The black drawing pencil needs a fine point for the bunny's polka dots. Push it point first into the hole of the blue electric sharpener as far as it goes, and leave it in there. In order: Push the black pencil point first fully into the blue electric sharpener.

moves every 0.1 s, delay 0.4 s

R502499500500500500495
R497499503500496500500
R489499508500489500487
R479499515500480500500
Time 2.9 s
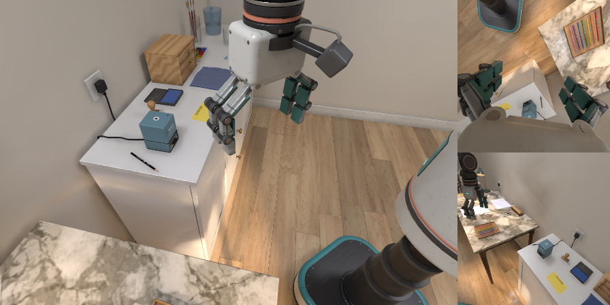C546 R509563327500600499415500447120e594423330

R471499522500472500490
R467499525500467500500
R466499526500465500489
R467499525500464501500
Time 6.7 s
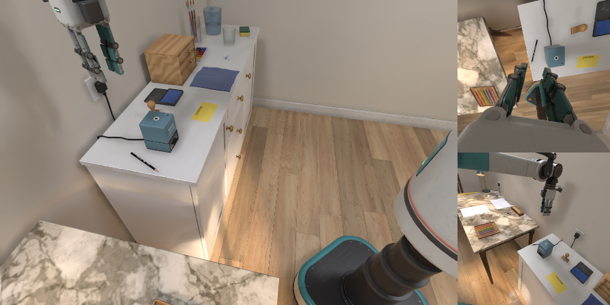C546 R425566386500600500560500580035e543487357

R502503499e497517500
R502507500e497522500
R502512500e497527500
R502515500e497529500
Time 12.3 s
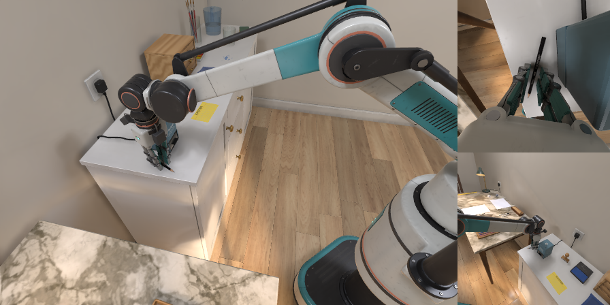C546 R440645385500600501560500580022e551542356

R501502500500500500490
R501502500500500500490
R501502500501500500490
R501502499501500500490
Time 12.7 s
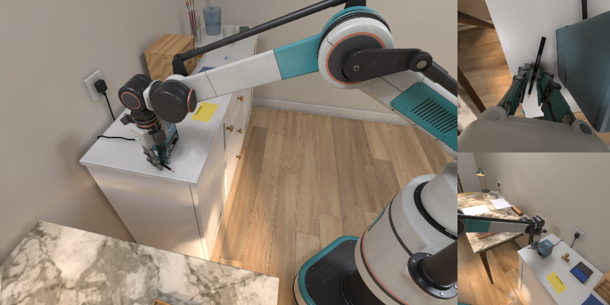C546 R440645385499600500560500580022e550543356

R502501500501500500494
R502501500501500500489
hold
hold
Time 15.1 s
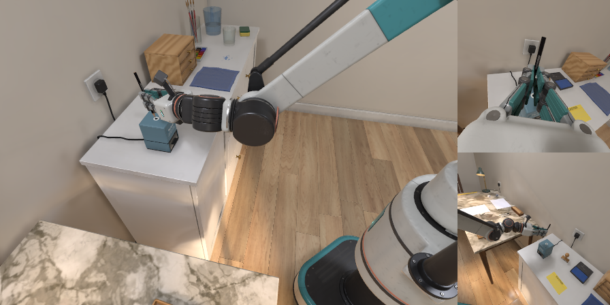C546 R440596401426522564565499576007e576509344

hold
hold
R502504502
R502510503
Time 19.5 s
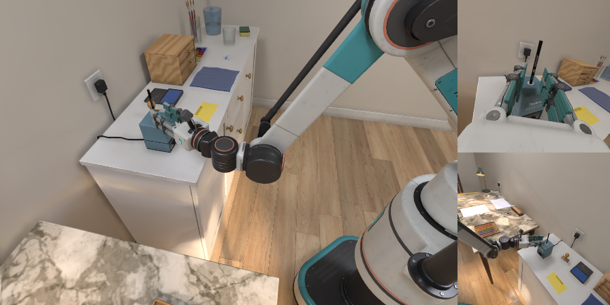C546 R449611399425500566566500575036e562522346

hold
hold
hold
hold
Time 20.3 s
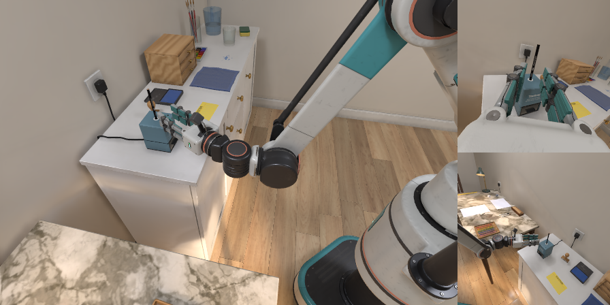C546 R454609395425500566566500575036e564520344

hold
hold
hold
hold
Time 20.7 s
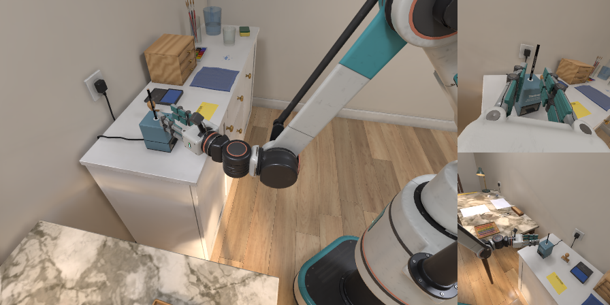C546 R454609395425500566566500575036e564520344

done
